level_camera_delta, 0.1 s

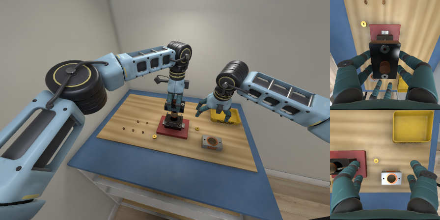R 207 371 389, 7 95 30, 97 0 -23, 108, tips 19 -62 131, 19 62 131, -19 62 131, -19 -62 131. L 45 350 429, 0 100 0, 23 0 97, 50, tips 19 32 130, 19 -33 131, -19 -33 131, -19 33 131. Base. Camera 1384, 0 67 74, 100 0 0

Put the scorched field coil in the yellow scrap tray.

R453500510500500500501t500499501i500500500m500500501r500500500 L485450502500500500485t500480495i500532489m500532490r500470490 B500500500
